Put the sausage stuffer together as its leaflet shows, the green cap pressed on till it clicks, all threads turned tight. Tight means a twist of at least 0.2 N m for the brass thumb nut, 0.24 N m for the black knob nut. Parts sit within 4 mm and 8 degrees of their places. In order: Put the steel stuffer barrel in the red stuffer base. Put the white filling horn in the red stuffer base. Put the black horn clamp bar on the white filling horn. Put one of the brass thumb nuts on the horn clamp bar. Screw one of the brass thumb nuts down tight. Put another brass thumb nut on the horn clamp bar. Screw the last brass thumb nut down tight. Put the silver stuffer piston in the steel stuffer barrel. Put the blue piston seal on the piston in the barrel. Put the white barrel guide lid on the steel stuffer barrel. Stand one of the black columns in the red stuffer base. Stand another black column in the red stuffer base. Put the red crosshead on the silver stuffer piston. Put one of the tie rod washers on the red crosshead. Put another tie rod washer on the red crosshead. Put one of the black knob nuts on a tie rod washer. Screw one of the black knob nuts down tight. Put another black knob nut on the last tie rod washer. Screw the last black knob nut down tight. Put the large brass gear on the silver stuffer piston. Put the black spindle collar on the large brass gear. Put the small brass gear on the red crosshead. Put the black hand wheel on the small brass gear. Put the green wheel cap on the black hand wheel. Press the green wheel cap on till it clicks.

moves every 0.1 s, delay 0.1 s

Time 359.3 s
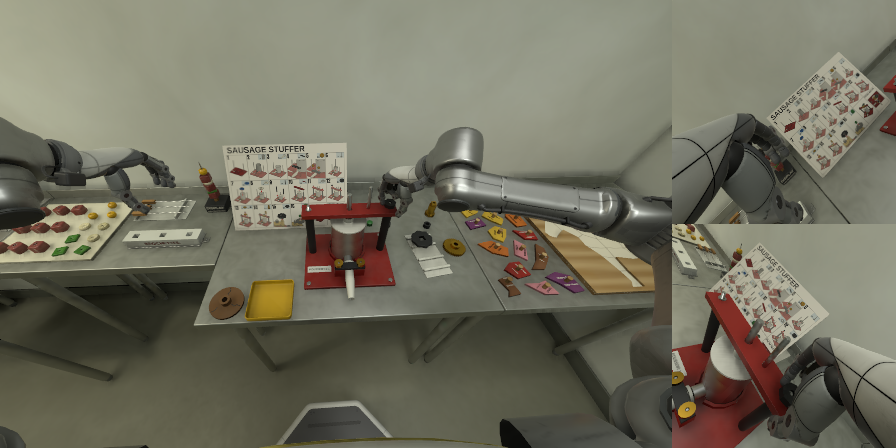C546 R539603367499600500449500586025t514524634i519583636m506547580r489544571e633562305 L400581352504598517479517404060t512487634i525411635m507411636r489410632e350525241 E497546

Ri498479496
Ri498478496
R512500501i498477495
R514500502i498476495
R515500503i498475494
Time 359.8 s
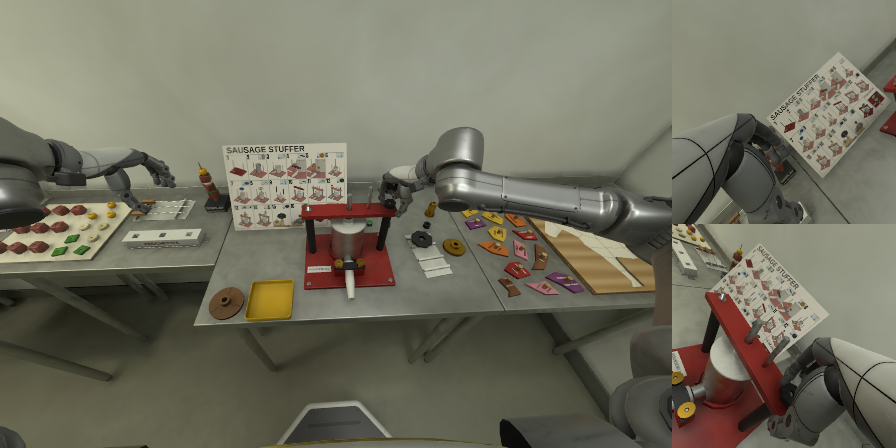C546 R539603367499600500448500586024t514524634i519582636m506547580r489544571e633562304 L400581352504598517479517404060t512487634i525411635m507411636r489410632e350525241 E497546

R516500503i498474494
hold
R516500502i498473493
Ri498472493
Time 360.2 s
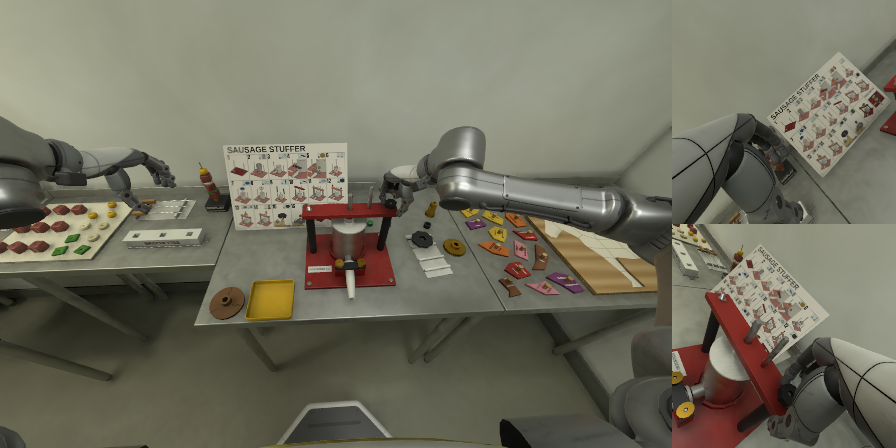C546 R540603368499600500448500585024t514524634i519583636m506547580r489544571e634562304 L401581352504598517479517404060t512487634i525411635m507411636r489410632e351525242 E497546

Ri498471492
Ri499470492
Ri500469491
R517501501i501468491
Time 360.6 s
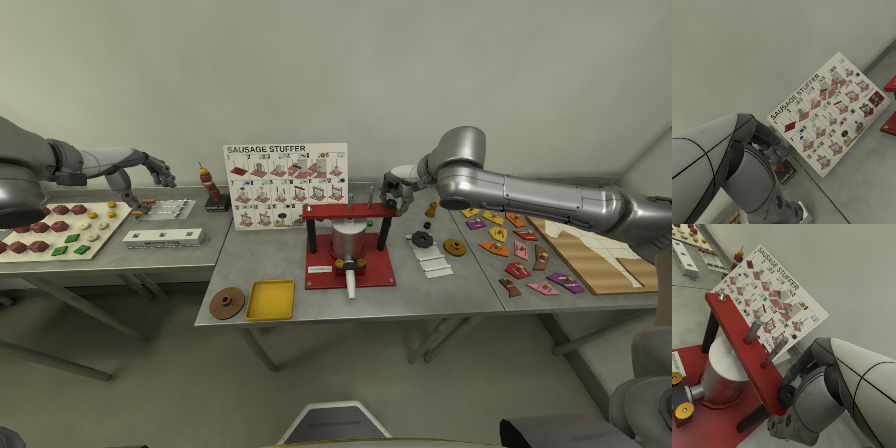C546 R540603368499600500447500585024t514524634i517583636m506547580r489544571e635562304 L401581352504598517479517404060t512487634i525411635m507411636r489410632e351525241 E497546

R519501501i501467491
R519501500i502465490
R517501499500504499500i504463490
hold
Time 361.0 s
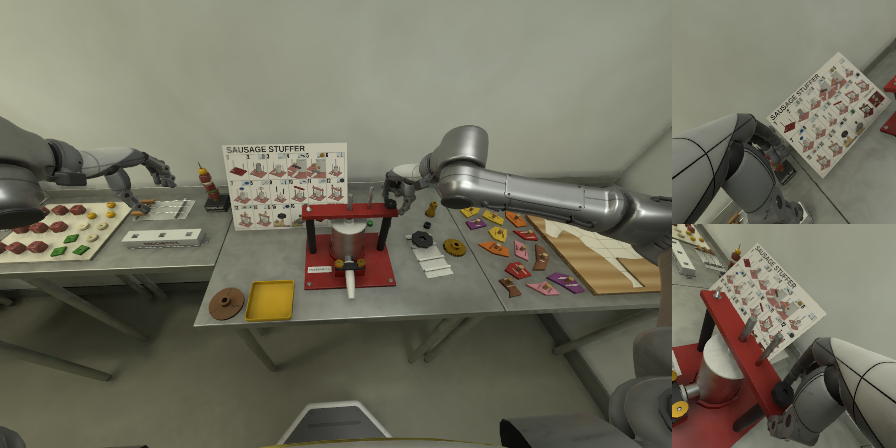C546 R541603369499600500448499585026t514524634i514585636m507547580r489544571e635561302 L401581351504598517479517404060t512487634i525411635m507411636r489410632e351524240 E497546

R513500496i505462489
hold
hold
R499498496t500499500i499496499
